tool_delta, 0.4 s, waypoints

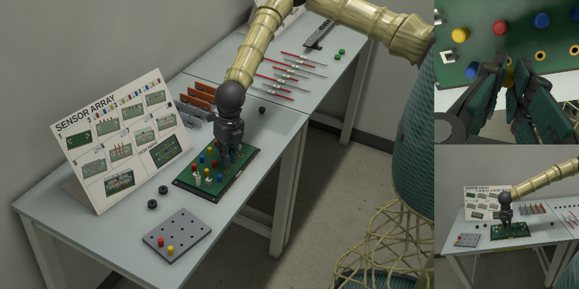R 45 977 1113, 0 100 0, 84 1 54, 11. Camera 1058, 1 64 77, 100 -1 0

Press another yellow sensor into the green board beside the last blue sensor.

R501499520500500498489
